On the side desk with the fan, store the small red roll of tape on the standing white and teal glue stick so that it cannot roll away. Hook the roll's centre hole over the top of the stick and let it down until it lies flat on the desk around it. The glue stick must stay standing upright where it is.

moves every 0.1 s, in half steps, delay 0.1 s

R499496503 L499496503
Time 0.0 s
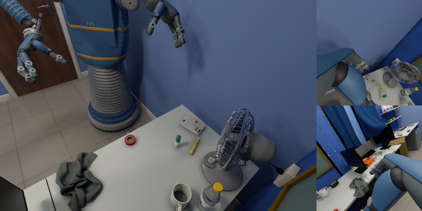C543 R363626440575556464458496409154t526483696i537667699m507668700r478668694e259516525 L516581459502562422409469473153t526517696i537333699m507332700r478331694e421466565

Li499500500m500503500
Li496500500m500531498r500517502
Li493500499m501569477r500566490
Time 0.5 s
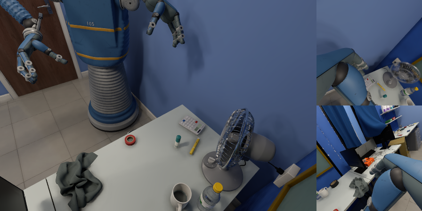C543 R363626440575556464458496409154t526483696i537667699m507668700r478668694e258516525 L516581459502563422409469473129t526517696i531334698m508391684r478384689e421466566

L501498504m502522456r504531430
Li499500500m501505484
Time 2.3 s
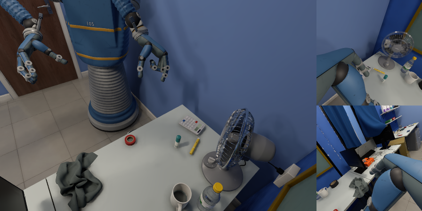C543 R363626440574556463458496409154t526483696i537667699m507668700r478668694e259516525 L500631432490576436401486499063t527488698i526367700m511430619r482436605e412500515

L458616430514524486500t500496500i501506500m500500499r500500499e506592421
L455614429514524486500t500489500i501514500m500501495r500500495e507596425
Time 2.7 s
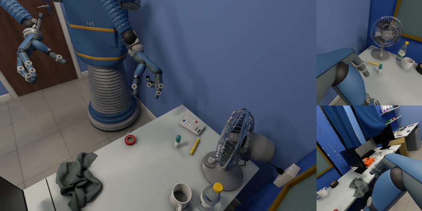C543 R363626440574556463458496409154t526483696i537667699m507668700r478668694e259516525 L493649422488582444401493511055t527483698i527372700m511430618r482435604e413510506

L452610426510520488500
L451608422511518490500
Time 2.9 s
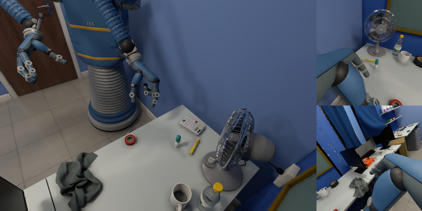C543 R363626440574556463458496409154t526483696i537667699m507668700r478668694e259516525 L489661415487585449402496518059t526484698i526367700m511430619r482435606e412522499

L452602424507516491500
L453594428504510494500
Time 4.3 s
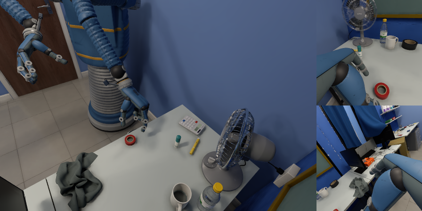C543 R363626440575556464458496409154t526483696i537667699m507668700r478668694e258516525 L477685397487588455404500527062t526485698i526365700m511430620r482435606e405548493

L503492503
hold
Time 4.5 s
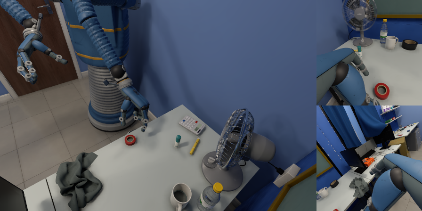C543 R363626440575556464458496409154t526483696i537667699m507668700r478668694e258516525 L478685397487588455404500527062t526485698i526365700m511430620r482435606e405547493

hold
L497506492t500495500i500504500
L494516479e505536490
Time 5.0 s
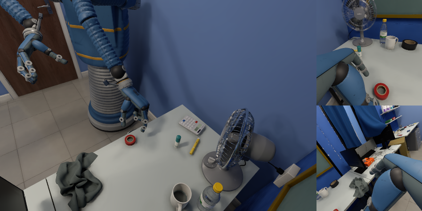C543 R363626440575556463458496409154t526483696i537667699m507668700r478668694e258516525 L477687395487588455404500527056t526481698i526368700m511430620r482435606e406550492

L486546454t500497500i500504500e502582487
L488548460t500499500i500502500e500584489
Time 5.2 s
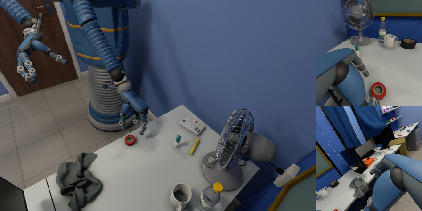C543 R363626440574556463458496409154t526483696i537667699m507668700r478668694e259516525 L476689392487588455404500527054t526480698i526370700m511430620r482435606e407552491

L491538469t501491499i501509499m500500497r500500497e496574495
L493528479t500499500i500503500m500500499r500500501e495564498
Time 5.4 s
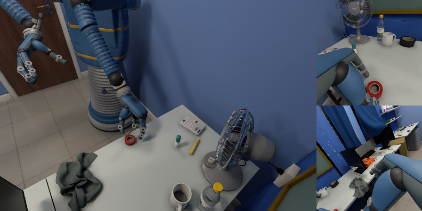C543 R363626440574556464458496409154t526483696i537667699m507668700r478668694e259516525 L475695387487589455404500527051t526478698i526372700m511430619r482435606e407560490

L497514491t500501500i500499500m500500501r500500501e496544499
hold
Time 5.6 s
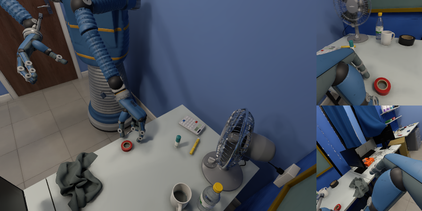C543 R363626440574556464458496409154t526483696i537667699m507668700r478668694e259516525 L475697386487589455404500527046t527475698i527376700m511430618r482436606e407563490

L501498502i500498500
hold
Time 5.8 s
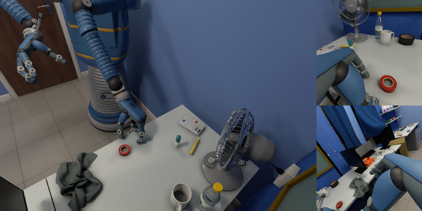C543 R363626440575556464458496409154t526483696i537667699m507668700r478668694e258516525 L474698385487588455404500527049t527477698i526374700m511430619r482435606e407563490

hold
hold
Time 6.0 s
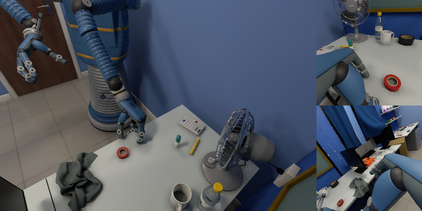C543 R363626440575556464458496409154t526483696i537667699m507668700r478668694e258516525 L474698385487588455404500527050t527478698i526373700m511430620r482435606e407563490

L502494499
L501492497
L500490494
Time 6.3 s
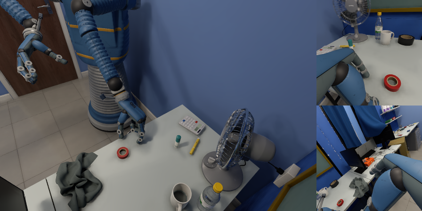C543 R363626440575556464458496409154t526483696i537667699m507668700r478668694e258516525 L474698385487588455404500527050t527478698i526373700m511430620r482435606e407563490

Re502508495 L497490491e503516497
L497490491e513506495
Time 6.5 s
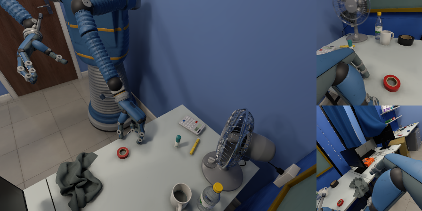C543 R363626440575556464458496409154t526483696i537667699m507668700r478668694e258516525 L474697384487588455404500527050t527478698i526373700m511430620r482435606e407563490

Re499508496 L497490491e522498490
Re499506496 L497488486e546482479
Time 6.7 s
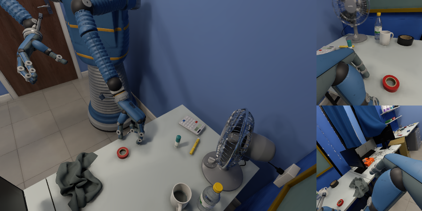C543 R363626440575556464458496409154t526483696i537667699m507668700r478668694e258516525 L473697383487588454404500527050t527478698i526373700m511430620r482435606e409562489

L495482474
L488476460
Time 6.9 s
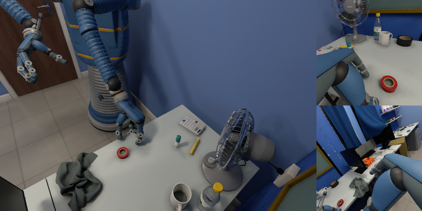C543 R363626440575556464458496409154t526483696i537667699m507668700r478668694e258516525 L473696381488588454404500527050t527478698i526373700m511430620r482435606e412559487

L482478449503500501500
L480486443
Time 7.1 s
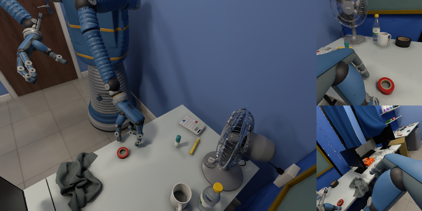C543 R363626440575556464458496409154t526483696i537667699m507668700r478668694e258516525 L472695378488588454404501527050t527478698i526373700m511430620r482435606e415558486

L483504447
L488518455
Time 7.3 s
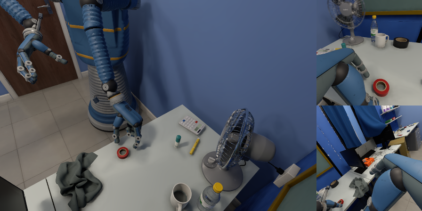C543 R363626440575556463458496409154t526483696i537667699m507668700r478668694e258516525 L469694372489589455403501526050t527478698i526373700m511430620r482435606e428554482

L492524467
L494518479
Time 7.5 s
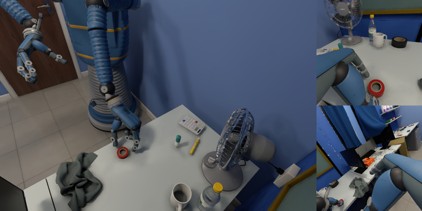C543 R363626440574556463458496409154t526483696i537667699m507668700r478668694e258516525 L469695369489589456403501526050t527478698i526373700m511430620r482435606e431556482

hold
L497500499
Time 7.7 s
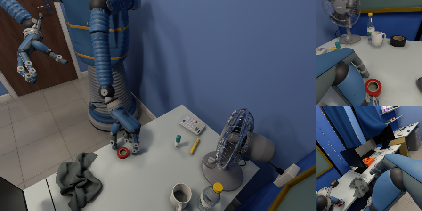C543 R363626440574556464458496409154t526483696i537667699m507668700r478668694e258516525 L468698366488589456403500526050t527478698i526373700m511430620r482435606e434559480

hold
L499498504498500501500
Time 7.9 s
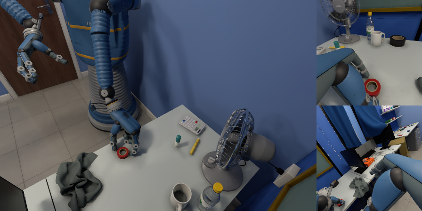C543 R363626440575556464458496409154t526483696i537667699m507668700r478668694e258516525 L468698366488589455404500526050t527478698i526373700m511430620r482435606e434559480

hold
hold
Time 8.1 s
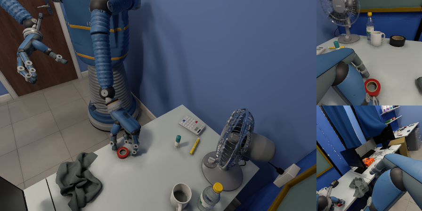C543 R363626440575556464458496409154t526483696i537667699m507668700r478668694e258516525 L468698366487588455404500526050t527478698i526373700m511430620r482435606e434559480

L496498499t500496500i500503500
L494498494t500493500i500505500
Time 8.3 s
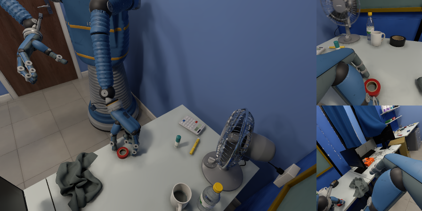C543 R363626440575556464458496409154t526483696i537667699m507668700r478668694e258516525 L468698366487588455404500526050t527478698i526373700m511430620r482435606e433559480

L494498494i500505500
Lt500495500i500505500
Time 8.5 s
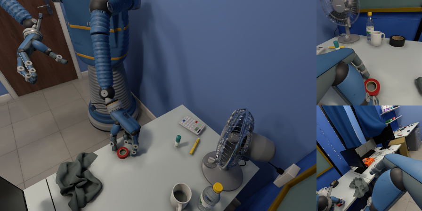C543 R363626440575556464458496409154t526483696i537667699m507668700r478668694e258516525 L467698365487588455404500526043t527473698i527377700m511430620r482435606e434560480

L499498503t500496500i500505500
Lt500495500i500505500
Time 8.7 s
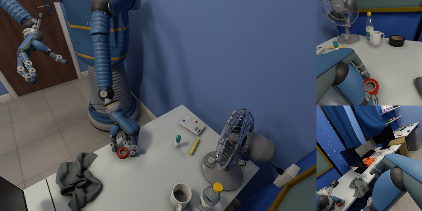C543 R363626440575556464458496409154t526483696i537667699m507668700r478668694e258516525 L467698364488588455403500526039t527470698i527379700m511430620r482435606e435560480

Lt500494500i500505500
L499494504t499493500i500506500
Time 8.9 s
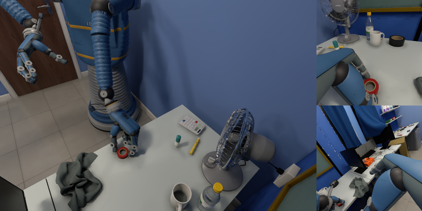C543 R363626440575556464458496409154t526483696i537667699m507668700r478668694e258516525 L467698364487588455404500526035t527468698i527382700m511430620r482435606e434560480

L501480504t500497500i500502500
L506462506t500495499i500505499m500500499r500500499
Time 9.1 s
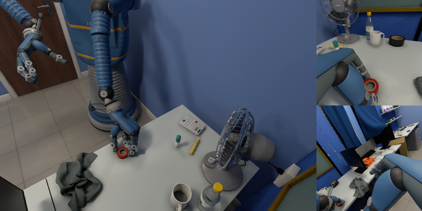C543 R363626440575556464458496409154t526483696i537667699m507668700r478668694e258516525 L467698365487588455404500526033t526466699i527383700m511430620r482435606e434560480

L516436509500498500500t501491498i501509498m500501495r500500495
L527416516500494500500t501489498i501511498
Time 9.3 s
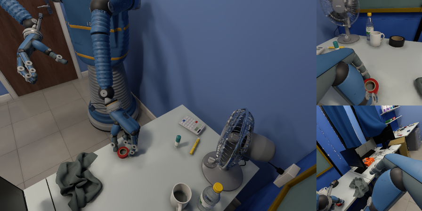C543 R363626440575556464458496409154t526483696i537667699m507668700r478668694e258516525 L468696365487588455404500526032t526465698i527384700m511430619r482435606e434556481

L542398521500490500500m500501495r500500495e528426507
L557394529500484500500m500500495r500500495e535422509
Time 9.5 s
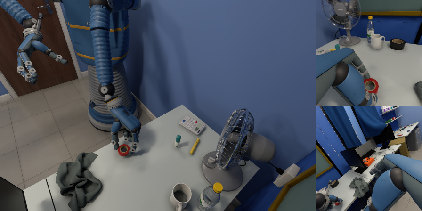C543 R363626440575556464459496409154t526483696i537667699m507668700r478668694e258516525 L470688366488588454403500524031t527465698i527384700m511431615r482435602e435549482

L577404536502480499500m500500495r500499495e546428509
L594422543502478499500m500500495r500499496
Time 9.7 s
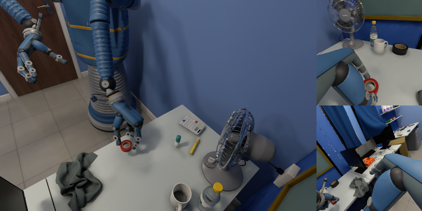C543 R363626440575556464459496409154t526483696i537667699m507668700r478668694e258516525 L475680368490588453402500520031t527465698i527384700m511431611r482435598e436541483

L609444548502476499500m500500495r500499496
L616460552502474499500m500500495r500499496
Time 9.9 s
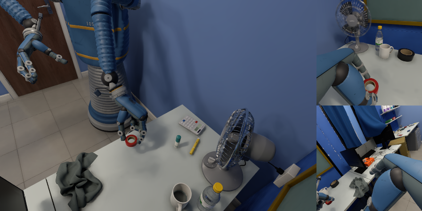C543 R363626440575556464458496409154t526483696i537667699m507668700r478668694e258516525 L483673371494588453401500514031t527465698i527384700m511431608r482434596e440536484

L621470552502474499500e565482498
L621476552500474500500m500499497r500498497e564490496
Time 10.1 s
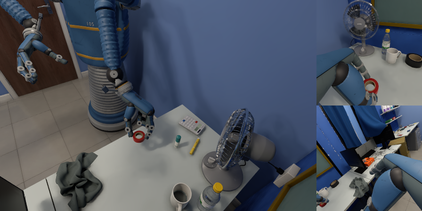C543 R363626440575556464458496409154t526483696i537667699m507668700r478668694e258516525 L490671374496588453400500508031t527465698i527384700m511431605r482434593e442534484

L621482554500474500500e564498494
L621486552500474500500m500498498r500498498e566502495
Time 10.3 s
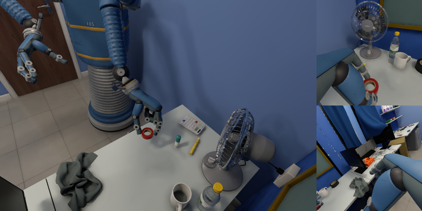C543 R363626440575556464458496409154t526483696i537667699m507668700r478668694e258516525 L503669379500588453400500499031t527465698i527384700m511430603r481432591e448531485

L621488552502476499500e564504496
L618490551502478499500
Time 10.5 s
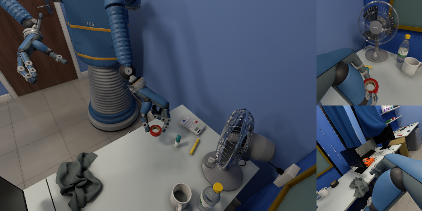C543 R363626440575556464458496409154t526483696i537667699m507668700r478668694e258516525 L511668382503588452400500493032t527465698i527384700m511429602r481432590e451530485

L609492548502482499500
L596494542499486498500
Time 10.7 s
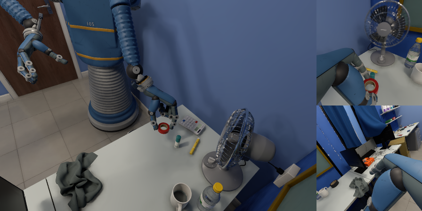C543 R363626440575556464458496409154t526483696i537667699m507668700r478668694e258516525 L524668387506588453401499485032t527465698i527384700m511429602r481431590e458529485

L573496533499492498500
L549496525
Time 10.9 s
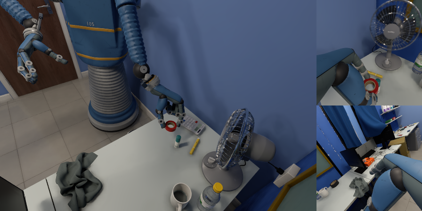C543 R364626440574556464458496409154t526483696i537667699m507668700r478668694e258516525 L532667390508588454402499482032t527465698i527384700m511429602r481431590e462529485

L527494516
hold
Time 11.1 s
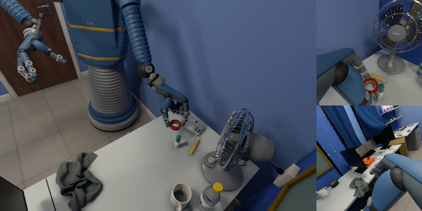C543 R363626440574556464458496409154t526483696i537667699m507668700r478668694e258516525 L536668392508588454402499481032t527465698i527384700m511429602r481431590e463529485

hold
hold
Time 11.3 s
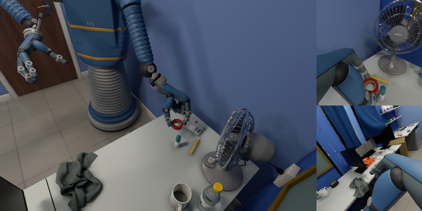C543 R363626440574556464458496409154t526483696i537667699m507668700r478668694e258516525 L537667393508588454402499481032t527465698i527384700m511429602r481431590e463529485

hold
hold
